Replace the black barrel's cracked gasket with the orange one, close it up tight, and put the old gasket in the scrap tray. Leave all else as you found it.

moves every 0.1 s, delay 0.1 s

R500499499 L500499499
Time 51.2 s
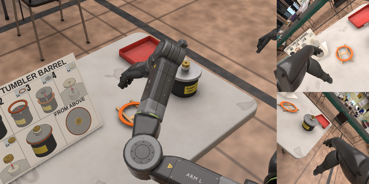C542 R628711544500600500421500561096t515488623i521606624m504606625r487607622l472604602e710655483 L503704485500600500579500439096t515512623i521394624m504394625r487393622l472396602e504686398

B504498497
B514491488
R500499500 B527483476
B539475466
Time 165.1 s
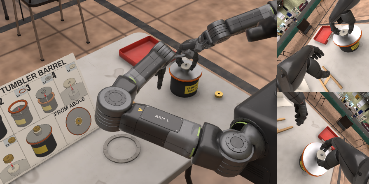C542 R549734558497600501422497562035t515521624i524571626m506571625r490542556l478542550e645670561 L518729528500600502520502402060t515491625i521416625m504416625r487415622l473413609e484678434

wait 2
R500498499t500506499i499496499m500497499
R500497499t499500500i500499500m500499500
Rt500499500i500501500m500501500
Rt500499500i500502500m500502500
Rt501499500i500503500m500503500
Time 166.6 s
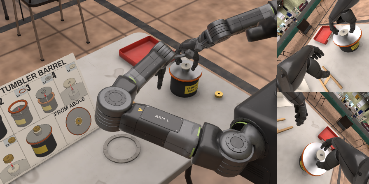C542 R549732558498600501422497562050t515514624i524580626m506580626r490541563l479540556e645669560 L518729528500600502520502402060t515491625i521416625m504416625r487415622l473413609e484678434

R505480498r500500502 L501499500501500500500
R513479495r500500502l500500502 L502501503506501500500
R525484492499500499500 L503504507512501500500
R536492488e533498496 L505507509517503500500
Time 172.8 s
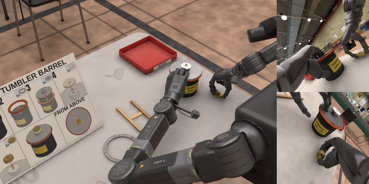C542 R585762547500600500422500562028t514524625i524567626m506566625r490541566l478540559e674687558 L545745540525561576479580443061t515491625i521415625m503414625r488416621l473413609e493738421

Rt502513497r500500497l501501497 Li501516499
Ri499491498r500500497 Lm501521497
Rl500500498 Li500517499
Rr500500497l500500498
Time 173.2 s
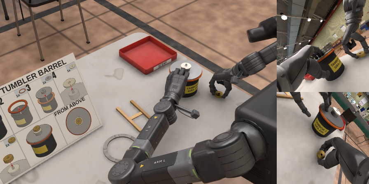C542 R584762547500600500422500562026t515525624i524567626m506565625r490541561l479540556e674687558 L545745540525561576479580443061t515491625i522415625m504414625r488415622l473413609e493738421

hold
Rr500500497l500501498 L501519502
hold
Rr500501497l500501498
Lm501521496
R499501502 Li499516498
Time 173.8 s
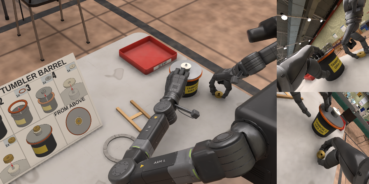C542 R584762547500600500422500562026t515525624i524567626m506565625r490541557l478541552e674687558 L545745540525560576479580443060t515491625i521416625m504415625r488415622l473413609e493738421

Rr499501499l500500499 Lm501522496
hold
hold
R500495501
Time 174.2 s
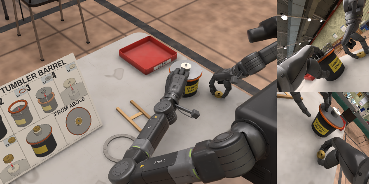C542 R584762547500600500422500562026t515525624i524567626m506565625r490542556l478541551e673687558 L545745541525560576479580443060t515491625i521416625m504415625r488415622l473413609e493738421

R500489501
R499478501 Li500515499
R499470501
R498463502
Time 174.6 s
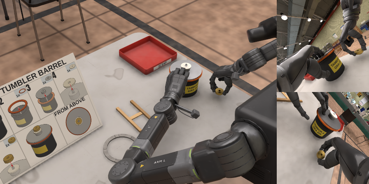C542 R584754547500600500422500562026t515525624i525567626m506565625r490542556l478541551e676684557 L545745541525560576479580443060t515491625i521416625m504415625r488415622l473413609e493738421

R497460502500498500500
R492457503500494500500e504481495 Le498496503
R487456505500491500500 Li499514500
R481456507499486500500
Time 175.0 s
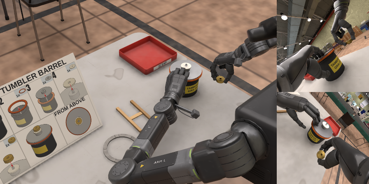C542 R582738548500600501418500557026t515525624i525567626m506565625r490542556l478541551e678678555 L545745541525561576479580443060t515491625i521416625m504415625r488415622l473413609e493738421

R476459508499482500500
R469465511500479500500
R463473513500477500500
R456483515500474500500e464486508 Lm501522496
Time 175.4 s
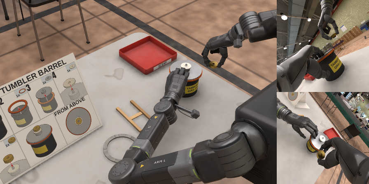C542 R570723551501600500405501532026t515525624i525567626m506565625r490542556l478541551e671672556 L545745540525561576479580443060t515491625i521416626m504415625r488415622l473413609e493738421

R452491516500473500500
R455497516500474500500
R462500513500478501500 Li500514499m501523496
R473502510500484501500
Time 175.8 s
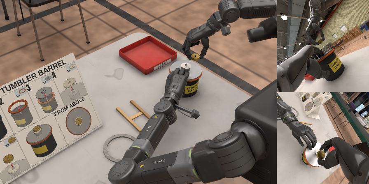C542 R553721557501600500400501498026t515525624i525567626m506565625r490542556l478541551e654670560 L545745540525560576479580443060t515491625i521416626m504415625r488415622l473413609e493738421

R484503506500491501500
R494502503500496500500
hold
R500500501
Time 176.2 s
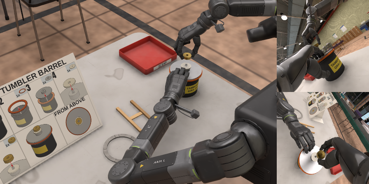C542 R549721558501600500401501489026t515525624i525567626m506565625r490542556l478541551e649672561 L545745541525560576479580443060t515491625i521416626m504415625r488415622l473413609e493738421

hold
hold
R500504501499500500500
R500508501498500500500
R501511501497500500500
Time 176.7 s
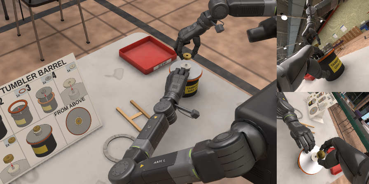C542 R548723558500600499401500489026t515525624i525567626m506565625r490542556l478541551e649673561 L545745541525560576479580443060t515491625i521416626m504415625r488415622l473413609e493738421

R500511501
R500510501 Li500513499
R500508501 Lm501523496
R500504501
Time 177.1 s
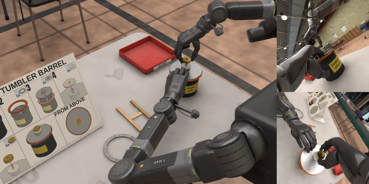C542 R548727558500600497401500489026t515525624i525567626m506565625r490542556l478541551e649675562 L545745541525560576479580443060t515491625i521416625m504415625r488415622l473413609e493738421

hold
hold
Rt503513497m500496499r500501500 Li499513499
R500501500
R500503500
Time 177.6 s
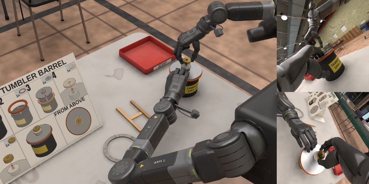C542 R548727558500600497401500489026t515525624i525567626m506565625r490542556l478541551e649675562 L545745541525560576479580443060t515491625i521416625m504415625r488415622l473413609e493738421

hold
R500503501 Li500512499m501524496
R500503501
R500503501
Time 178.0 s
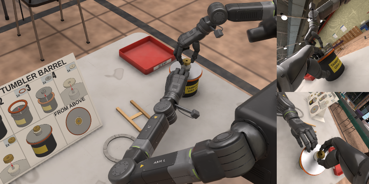C542 R548729558500600497401500489026t516525624i525567626m506565625r490543556l478541551e649676562 L545745541525560576479580443060t515491625i521416625m504415625r488415622l473413609e493738421

R500503501e499499500
R500503501e500499500
Re499500500
hold
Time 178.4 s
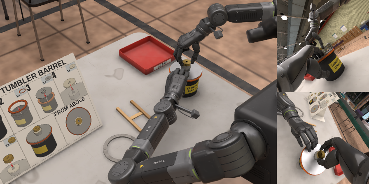C542 R549730558500600497401500489026t516524624i524567626m506565625r490543556l478541551e649676562 L545745540525560576479580443060t515491625i521416625m504415625r488415622l473413609e493738421

hold
hold
hold
R500501500500515500500t500506499i499495499m500498500e503483496
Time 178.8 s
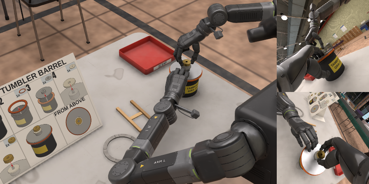C542 R549730558500600497401500489026t516524624i524567626m506565625r490543556l478541551e649676562 L545745541525560576479580443060t515491625i521416625m504415625r488415622l473413609e493738421

R500501500500530500500t500501500i500500501m500499500
R500500500500538500500t501500500i500501500m500501500e499468491
R500502500500539500500t501501500i500500499m500500499e491469490 Li500511500m501524495
R500501501500540499500
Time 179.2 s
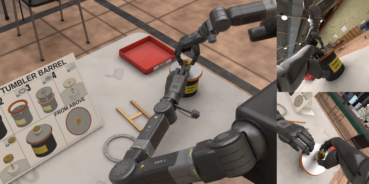C542 R549730558499600497406500534029t515523625i525568626m506567625r490543556l478541551e649665559 L545745541525560576479580443060t515491625i521416625m504415625r488415622l473413609e493738421

R500500500500541500500i500499500
R500499500501547499500t500503500i499498500m500499500r500498507l501498506e469480491
R500500500501555499500t501507499i499496499m500498499r500498509l501498508
R499500501501560499500t501511497i498494498m500495498r500499505l501499504e447481484
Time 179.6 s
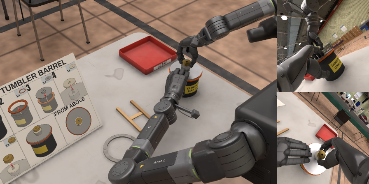C542 R549730558499600498445501583029t514524625i524567626m506567625r490541562l479539556e637657555 L545745541525560576479580443060t515491625i521416625m504415625r488415622l473413609e493738421

R500500501500561499500r500501498l500501498
R500499501500561498500t502509498i499495499m500496499r500500497l501500497e443493480
R500499501500560498500t502512498i499494499m500495499r500500497l501501498
R500499500500561498500t502515497i499493498m500494498r500501497l500501498e451507482 Li499511500
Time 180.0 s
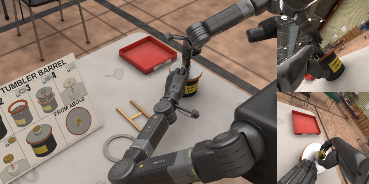C542 R549730558499600500525500597027t514524624i524566625m506566625r490541560l479540555e616654548 L545745541525560576479580443060t515491625i521416625m504415625r488415622l473413609e493738421

R500500500499561499500i499494498r500501497l500500498 Lm500525495
R500500500499561499500t503512498i499495499m500496499l500500498e462517487
R500499500499555499500t502508498i499496499m500497499r500500498
R500499500499519499500t501503500i500498500m500499500r500501500l500501500
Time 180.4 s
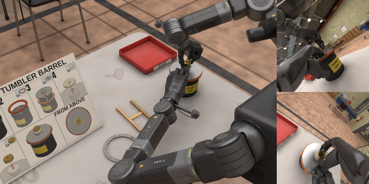C542 R549730558500600501587500549027t514525624i524567626m507567625r490542558l479541552e601660543 L545745540525560576479580443060t515491625i520416626m503415625r488415622l473413609e493738421

R500500501499475500500t500499500i500500499m500500499r500500501l500500501
R501499501499447501500t500498500i500501500m500501500e528480507
R501500500499441500500t500498500i500502500m500501500 Lm502525494
R501500500500440500500t500498500i500502500m500502500
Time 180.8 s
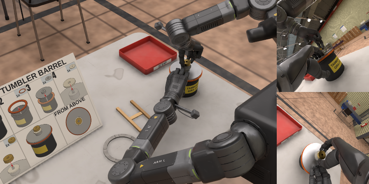C542 R549730558500600500552500585031t514522624i524568626m506568625r490542559l478541553e609655546 L545745540525560576479580443061t515491625i520415626m503415625r488415622l473413609e493738421

R500500500500439500500t500496500i500505500m500505500r500500501l500500501e546492516 Li501512499
R501500501500440500500t501498500i500505500r500499504l501499502 Lm501526494
R501500501500440500500i500503500r500499505l501498503e554504518
R501500501499441501500r500499505l501499503
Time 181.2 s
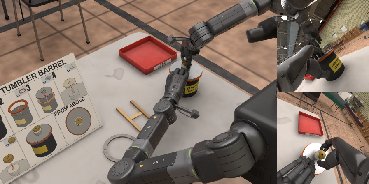C542 R549730557501600500471500596038t514520624i524573626m506573625r490541562l479539555e628654552 L545745541525560576479580443060t515491625i521416625m504415625r488415622l473413609e493738421

R501500501499441501500r500499503l500499502e553516515
R501501501499447500500r500500502l500500502
R500500502500454501500l500500502
R499500502499458501500t500503500i500497500m500497500r500500501l500500502
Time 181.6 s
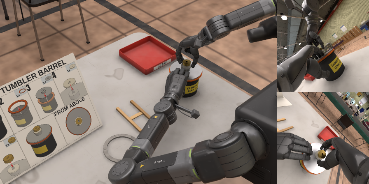C542 R549730557501600500414500550038t515520624i524573625m506573625r490540565l479539558e645661557 L545745541525560576479580443060t515491625i521416625m504415625r488415622l473413609e493738421

R500501502499460501500t500506500i500495500m500495500 Li499511500
R499500502499461500500i500495500m500495500e510530510
R500501502500464500500t500501500i499499500m500499500e505539511
R500501502500489500500t501504499i499499499m500498499r500500499l500501499 Li500511499
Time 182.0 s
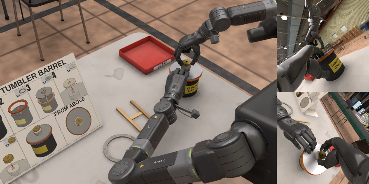C542 R549730557500600500400500500030t515524625i524568625m506569626r490540566l478539559e650672561 L545745541525560576479580443060t515491625i521416625m504415625r488415622l473413609e493738421

R501501502500517500500t500510497i499497499m500496498r500500497l501501498
R500500501500535500500t501513497i499494499m500494498l501501497
R500500500500542500500r500500497 Li500510500
R499500501500545500500t501512497i499492498m499492497r500500497l500500498
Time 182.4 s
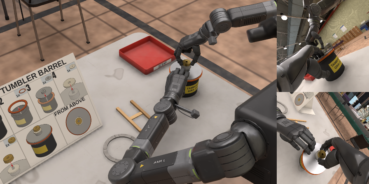C542 R549730557501600500406501534027t515527624i523569625m507569625r490540563l479540557e649669560 L545745541525560576479580443060t515491625i521416625m504415625r488415622l473413609e493738421

R499500501500549500500m499492498r500500497l500500498
R500500502500553500500r500500497l500500498
R500500502500558500500r500500497l500501498
R500500502500561500500e446487487 Li499510500
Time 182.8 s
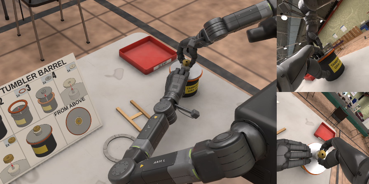C542 R549730557500600500452500588027t515526624i523568625m506568625r490540559l479540554e635663558 L545745541525560576479580443060t515491625i521416625m504415625r488415622l473413609e493738421

R500500501500560499500m500494498r500501498l500501498
R501500502500561499500e447496483
R501500502500561499500
R501500501500560499500t501513497r499501499l500501498e454501480
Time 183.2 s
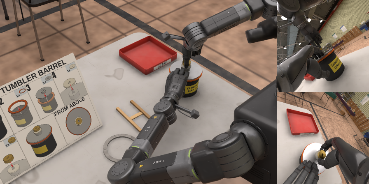C542 R549730558500600500533500594027t515525624i523567625m506568625r491541557l478541552e615662552 L545745541525560576479580443060t515491625i521415625m504415625r488415622l473413609e493738422

R501500501500560499500e460502480
R501499501500560500500 Lm501527494
R501500501500543500500t500508498i500497499m500496499e477506489
R501500501500500500500t500501500i500499500m500499500l500500501
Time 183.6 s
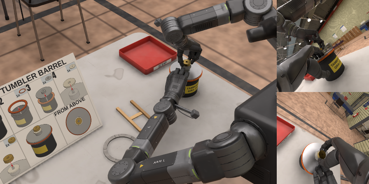C542 R549730558500600500589500545027t515525624i524567625m506568625r490542557l478542551e601664546 L545745541525560576479580443060t515491625i521416625m504415625r488415622l473413609e493738421

R501499501500461500500t500499500i500501500m500501500
R502500501500442501500t500498500i500501500m500501500e532483511
R501500501500440501500t499498500i500502500m500502500r501500500
R501500501500440500500t500498500i500503500m500503500e543488514 Li500511500
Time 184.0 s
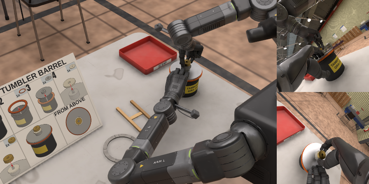C542 R549730558500600500544500590031t515523624i524569625m506570625r490542557l478542552e611658549 L545745541525560576479580443060t515491625i521416625m504415625r488415622l473413609e493738421

R500500501500440500500t500498500 Li500511500
R501500501500440500500m500502500r500499502l500499501e552501517 Li500511499
R501500501499440501500i500501500m500502500l501498504
R501499502499440501500t500499500i500501500r499499506e555514515
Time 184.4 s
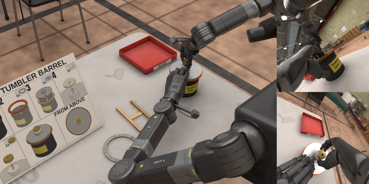C542 R549730558501600500463501593036t515521624i524572625m506573625r491541558l478541553e631658555 L545745541525560576479580443060t515491625i521416625m504415625r488415622l473413609e493738421

R500500502500443501500i500501500r500499504l500499502
R500500502500449501500l501498503e538516508
R500501502499455501500i500501500r500500502
R500500502499458501500t500505500i500496500m500495500r500500504l501500504
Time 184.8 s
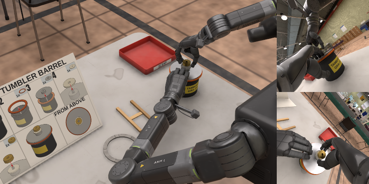C542 R549730557501600500411501545038t515521624i524573625m506574625r490540563l479538557e647664559 L545745541525560576479580443060t515491625i521416625m504415625r488415622l473413609e493738421

R499500502499460501500 Li500510500
R499500502500461501500m500495500e506530508
R499500502500468501500t500499500i500501500m500499500
R500501502499482501500t500505499i500499500m500498499r500500499l500500499e499521505
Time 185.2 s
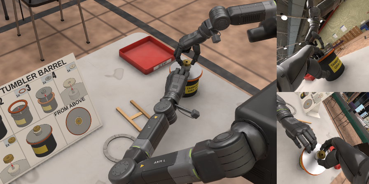C542 R549730558500600500400500494030t515524624i524569625m506569626r490540566l479539560e650675562 L545745541525560576479580443060t515491625i521416625m504415625r488415622l473413609e493738421

R500499502499494500500t501511497i499496499m500496498r500500497l500500497
R500500501500499500500m500495498
Rt500508499i500497500m500496499r500500497l501500497
Ri500496500m500495499r500500497l501501498 Lm501528493
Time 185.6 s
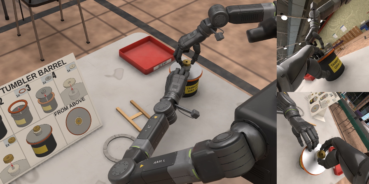C542 R549730558500600500401500489028t516525624i523568625m506568625r491540563l479539557e650677562 L545745541525560576479580443060t515491625i521416625m504415625r488415622l473413609e493738421

R500500501500502500500l501500498
R500500501500515499500t500509498r500500497l500500498
R500500501500530499500
R500501501500539500500t500508498i499497499r500500497l500500498
